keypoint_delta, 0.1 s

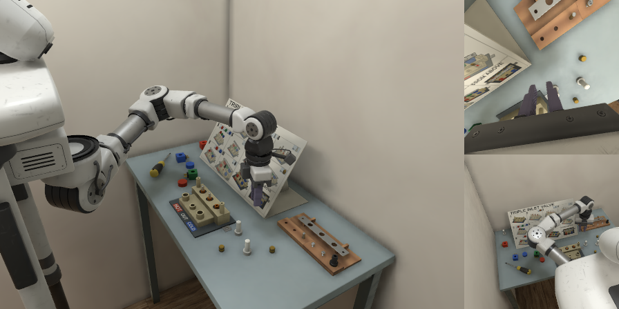R 74 553 777, 0 100 0, 18 0 -98, 20. Base. Camera 646, 1 47 88, 100 -1 0

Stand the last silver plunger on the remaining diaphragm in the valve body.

R543501476506500501493500500 B500500500
